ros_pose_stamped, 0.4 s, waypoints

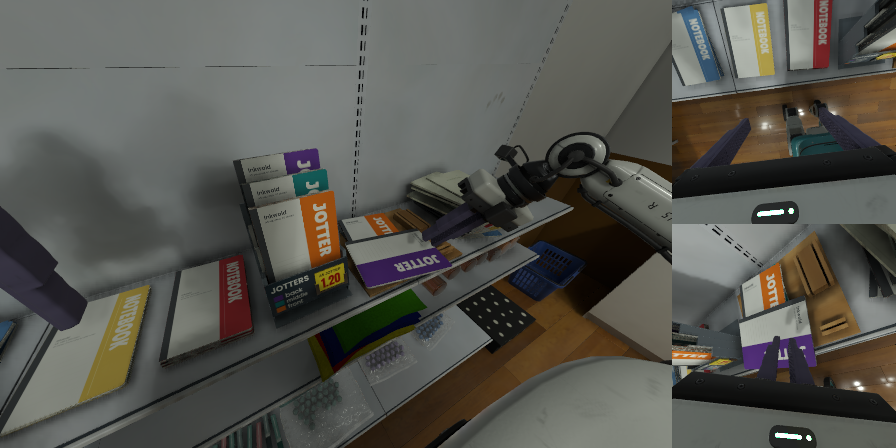R 391 -416 93, 47 33 -82, -43 -72 -54, 16. L 333 166 263, 0 0 -100, 0 -100 0, 128. Base. Head -28 36. Camera 147 -41 417, 71 -38 -59, -47 -88 0
right_pose: {position: {x: 0.3909, y: -0.4163, z: 0.0927}, orientation: {x: -0.910, y: 0.285, z: -0.182, w: 0.240}}
right_gripper: {position: 0.0162}
left_pose: {position: {x: 0.3335, y: 0.1656, z: 0.2634}, orientation: {x: 1.000, y: 0.000, z: -0.001, w: 0.001}}
left_gripper: {position: 0.1280}
base: {forward: 0.0000, left: 0.0000, turn_left: 0.000}
head: {pan: -0.486, tilt: 0.633}

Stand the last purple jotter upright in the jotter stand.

right_pose: {position: {x: 0.3699, y: -0.4561, z: 0.0827}, orientation: {x: -0.794, y: 0.357, z: -0.296, w: 0.392}}
right_gripper: {position: 0.0161}
left_pose: {position: {x: 0.3345, y: 0.1648, z: 0.2637}, orientation: {x: 1.000, y: 0.000, z: 0.000, w: 0.000}}
base: {forward: 0.0001, left: -0.0001, turn_left: -0.001}
head: {pan: -0.485, tilt: 0.633}
